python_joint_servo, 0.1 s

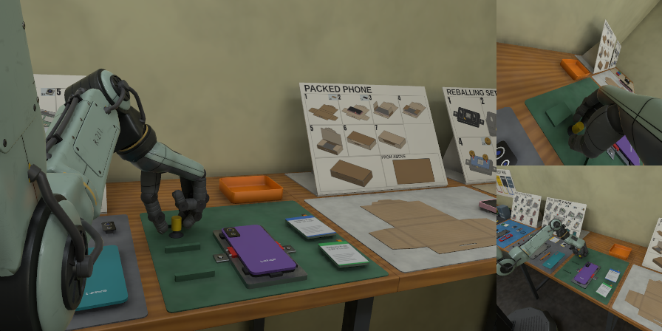R joints -33 7 102 -33 -85 53, 564 195 31, 5 -2 -100, 91 -41 5, 26, tips 20 33 148, 30 79 150, 8 79 150, -13 49 80. Torso joints 685. Camera 1 -201 328, 88 40 -27, 42 -90 5
arm.servo_j([-0.582, 0.124, 1.778, -0.575, -1.492, 0.926])
arm.gripper.move(0.026)
arm.move_thumb(0.020, 0.033, 0.148)
arm.move_index(0.030, 0.079, 0.150)
arm.move_middle(0.008, 0.079, 0.150)
arm.move_ring(-0.013, 0.049, 0.080)
torso.move(0.685)

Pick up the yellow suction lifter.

arm.servo_j([-0.580, 0.118, 1.774, -0.574, -1.481, 0.931])
arm.move_index(0.031, 0.079, 0.150)
arm.move_ring(-0.013, 0.048, 0.080)
